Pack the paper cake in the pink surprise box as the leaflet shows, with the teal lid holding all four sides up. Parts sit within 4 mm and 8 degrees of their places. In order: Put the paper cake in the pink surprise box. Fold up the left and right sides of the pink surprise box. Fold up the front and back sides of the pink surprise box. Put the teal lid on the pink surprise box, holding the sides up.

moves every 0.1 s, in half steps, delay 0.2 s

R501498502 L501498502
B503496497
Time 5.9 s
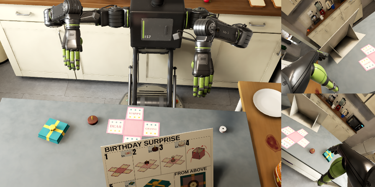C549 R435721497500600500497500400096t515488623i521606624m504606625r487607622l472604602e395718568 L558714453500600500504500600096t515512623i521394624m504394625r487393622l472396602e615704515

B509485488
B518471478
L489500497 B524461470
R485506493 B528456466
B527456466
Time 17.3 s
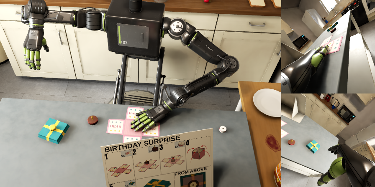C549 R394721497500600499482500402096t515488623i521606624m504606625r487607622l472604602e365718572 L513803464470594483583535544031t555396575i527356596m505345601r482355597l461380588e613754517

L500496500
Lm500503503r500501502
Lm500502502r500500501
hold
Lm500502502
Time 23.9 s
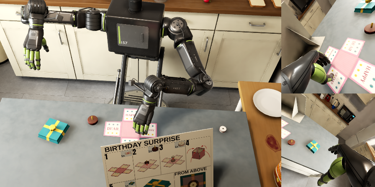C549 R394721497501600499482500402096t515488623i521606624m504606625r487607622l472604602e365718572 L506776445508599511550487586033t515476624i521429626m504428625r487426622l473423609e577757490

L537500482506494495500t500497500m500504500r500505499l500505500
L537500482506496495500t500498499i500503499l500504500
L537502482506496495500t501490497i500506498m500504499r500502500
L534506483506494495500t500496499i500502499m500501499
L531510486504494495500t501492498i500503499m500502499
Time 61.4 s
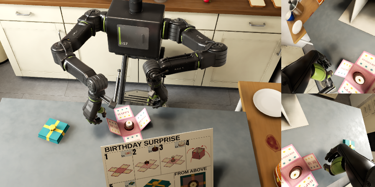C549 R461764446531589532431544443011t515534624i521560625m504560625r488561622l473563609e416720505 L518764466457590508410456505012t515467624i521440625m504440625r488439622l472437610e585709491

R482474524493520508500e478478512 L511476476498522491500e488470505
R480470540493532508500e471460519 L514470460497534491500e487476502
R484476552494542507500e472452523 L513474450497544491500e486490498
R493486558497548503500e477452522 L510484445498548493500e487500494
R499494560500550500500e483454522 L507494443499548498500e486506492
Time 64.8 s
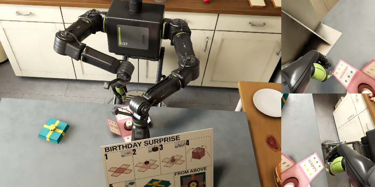C549 R482777484526594477440535572011t515534624i521560625m504560625r488561622l473563609e421707506 L502777422508594533507466594012t515467624i521440625m504440625r488439622l472437610e556720481

R506534500 L503534509
R503528503 L502526509500498500500
R501518502 L498518506
R499508502
hold
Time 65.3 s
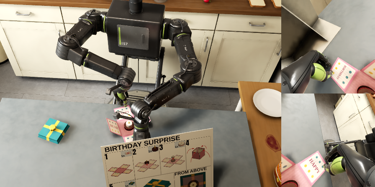C549 R483786483526594477440534572011t515534624i521560625m504560625r488561622l473563609e423712504 L503786424507594534505466594012t515467624i521440625m504440625r488439622l472437610e559725481

Ri500501501
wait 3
L499500502
hold
Ri501502500 L499500502
hold
hold
R502500494i500502501 L497500510i501499501
R503500489 L495498517
R503500490i500502501 L495498515i501498501
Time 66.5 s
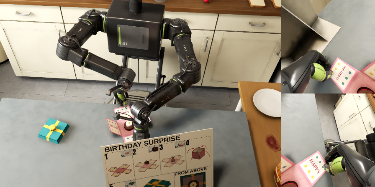C549 R483787483526594477440534572011t515534624i521560625m504560625r488561622l473563609e423712504 L502787424507594534505466594011t515467624i521441625m504440625r488439622l472437610e559725481

R502500492i500502501 L497500510
R502500494 L496500507
R499498496 L496498505
R499490498i500499500 L496490505i500502499
R499484498i501498499 L496482505i500503499
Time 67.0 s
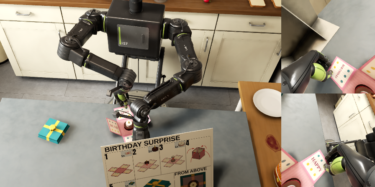C549 R484786481525594477440534573012t515534624i521563626m504560625r488561622l473563609e424713504 L502786426507594533505467594013t515467624i521437626m504440625r488439622l472437610e560725481

R499490502i500496499 L497488503
R500502506i500495498 L499500502i500505498
R500506508i500494498 L501506498i499505498
R498504508 L502504494i499505498
R496504507i500495499 L501506496i500504499
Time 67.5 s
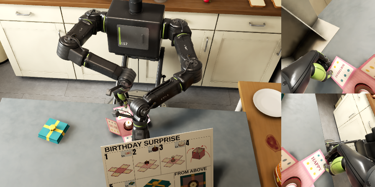C549 R484785481526594477440534573013t515534624i521563626m504560625r488561622l473563609e424712504 L502785426507594534505466594013t515467624i522437626m504440625r488439622l472437610e560724481

R498506506 L502506501i500503500
R500504500 L501504504i500501500
R501500496i500499500 L498500508e496496499
R502498494i500499500 L497498510i500501500e498496499
R502496494i500499500 L495496509i500501500e496498499
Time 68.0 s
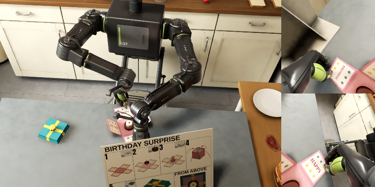C549 R483787482526594477440534572010t515534624i521559625m504560625r488561622l473563609e424713504 L502787425507594534505466594011t515467624i521441625m504440625r488439622l472437610e559726481

R501488496498500499500 L496488507504500501500e496492501
R499474496497500497500 L496474507506500500500e490492499
R499464496493500496500 L496464507506500500500i500505499e488488498
R499464496492500493500 L495464511508502500500
R501476498i499494498 L497474510506502500500i500507498
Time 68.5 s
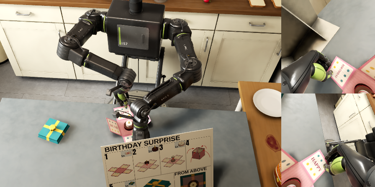C549 R484784481526594476441535572012t515534624i521563626m504560625r488561622l473563609e424712504 L502784426507593535505464593013t515467624i521437626m504440625r488439622l472437610e559724481

hold
Ri500494498 Li500507498
hold
R501496498 L496496507i500506498
R503486490497498497500i500494498 L494486513504500499500
